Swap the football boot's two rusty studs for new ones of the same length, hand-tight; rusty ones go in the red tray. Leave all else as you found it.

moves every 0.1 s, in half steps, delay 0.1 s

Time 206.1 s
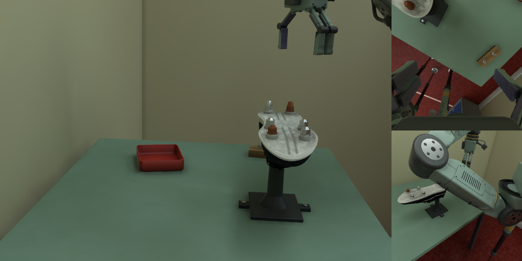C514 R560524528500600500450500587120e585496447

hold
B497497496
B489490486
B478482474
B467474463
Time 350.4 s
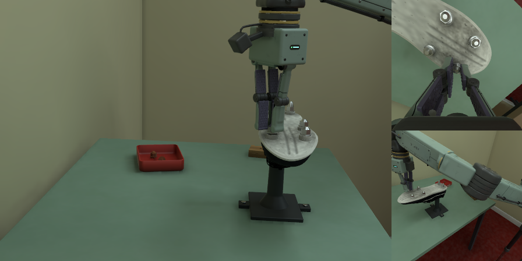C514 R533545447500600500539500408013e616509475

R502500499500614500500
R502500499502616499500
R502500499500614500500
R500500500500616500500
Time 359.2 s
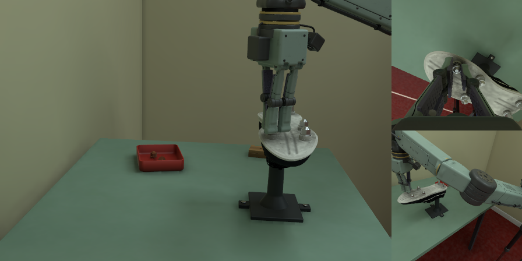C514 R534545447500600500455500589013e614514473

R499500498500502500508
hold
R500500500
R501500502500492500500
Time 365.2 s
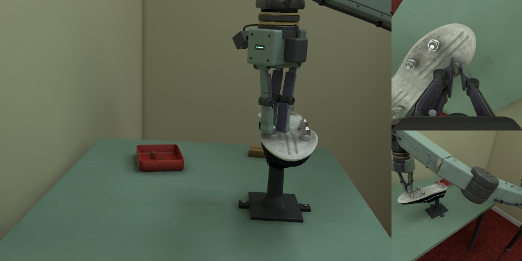C514 R533545447500600500420500439013e615512474

R502500499500610500500
R502500499500596500500
R502500499500574500500
R502500499500564500500
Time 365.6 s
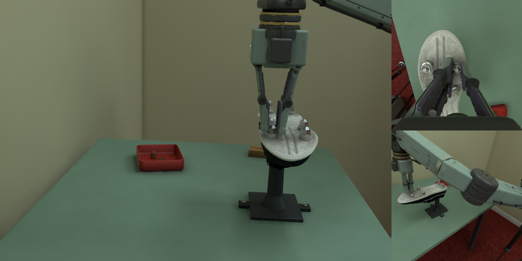C514 R534545447500600500401500513013e616513473

R500500500500558500500
R500500500499548498500
R500500500500536500500
R500500500500524500500
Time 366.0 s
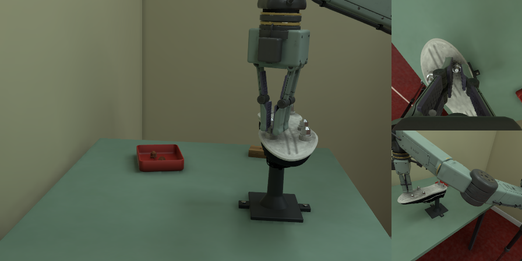C514 R534545447500600500415500552013e615513473

R500500500500516500500
R500500500500512500500
R500500500500508500500
R500500500500506500500
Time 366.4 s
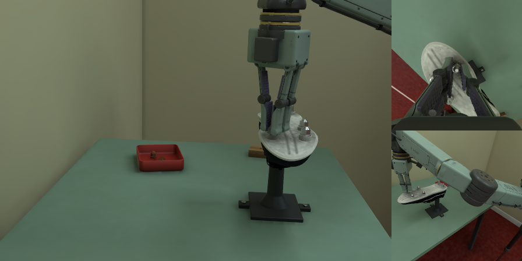C514 R534545447500600500422500563013e615514473

R500500500500500500500
hold
hold
hold
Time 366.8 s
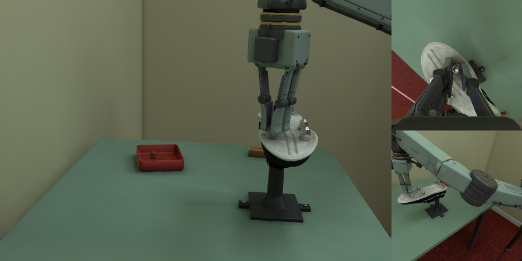C514 R534545447500600500423500563013e615514473

hold
R500500500500500500510
hold
hold
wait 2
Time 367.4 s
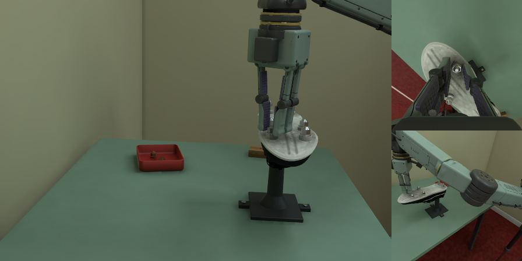C514 R534545447500600500423500563023e615514473

R500480500
R500454500500500500540
R516434513
R537426529
